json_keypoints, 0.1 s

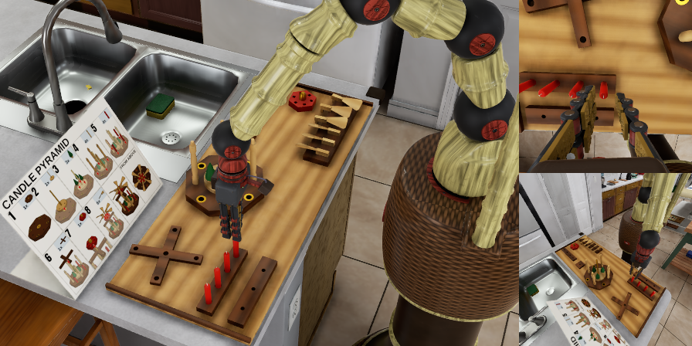R 521 244 128, 0 0 -100, 1 -100 0, 28. Base. Camera 94 1247 1385, 24 -67 -70, -94 -34 0
{"arm": {"points": [520.6, 243.5, 247.8, 520.3, 267.6, 127.8, 520.7, 219.4, 127.8]}, "base": [0.0, 0.0, 0.000]}

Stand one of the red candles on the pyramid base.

{"arm": {"points": [519.4, 244.6, 241.2, 519.1, 268.8, 121.2, 519.4, 220.6, 121.2]}}
